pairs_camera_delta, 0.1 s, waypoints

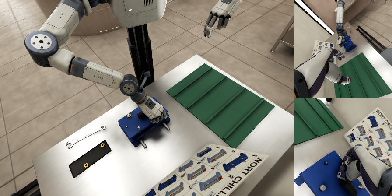R 45 89 743, 11 57 81, 83 40 -39, 8, tips 18 31 107, 18 64 108, 6 43 74, -10 40 66, -22 39 59. L 285 -288 652, 10 57 81, 77 -56 29, 70, tips 15 -5 125, 24 -89 125, 6 -89 125, -10 -40 66, -22 -40 59. Base. Camera 745, -10 -57 -82

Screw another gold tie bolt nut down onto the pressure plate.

R: position x=-1 y=+0 z=-1 rotation rx=+0.4 ry=+2.3 rz=+3.3 grip=-3 thumb thumb_x=+0 thumb_y=+2 thumb_z=+0 index index_x=+0 index_y=-4 index_z=+0 middle middle_x=+0 middle_y=+0 middle_z=+0 ring ring_x=+0 ring_y=+0 ring_z=+0 little little_x=+0 little_y=+0 little_z=-1 | L: position x=+0 y=+0 z=+0 rotation rx=+0.1 ry=+0.2 rz=-0.2 grip=+1 thumb thumb_x=+0 thumb_y=+0 thumb_z=+0 index index_x=+0 index_y=+0 index_z=+0 middle middle_x=+0 middle_y=-1 middle_z=+0 little little_x=+0 little_y=+0 little_z=+0 | base forward=+0 left=+0 turn_left=+0.0
